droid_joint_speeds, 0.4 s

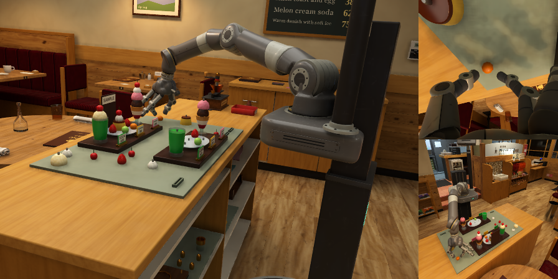R joints 28 70 18 42 -37 64 -102, 832 -297 58, 24 -9 -97, 33 94 0, 38, tips 0 -32 176, 30 125 157, 0 29 178, -30 125 157. Torso joints 785. Base. Camera -162 1117 444, 43 -86 -29, -88 -47 7

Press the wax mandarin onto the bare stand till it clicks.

[0.01, 0.06, 0.00, 0.00, 0.02, -0.07, 0.02, 0.81, 0.000, 0.010, 0.000, 0.000, 0.000, 0.000, 0.000, -0.012, 0.000, 0.000, 0.000, 0.000, 0.000, 0.000, 0.000, 0.000]
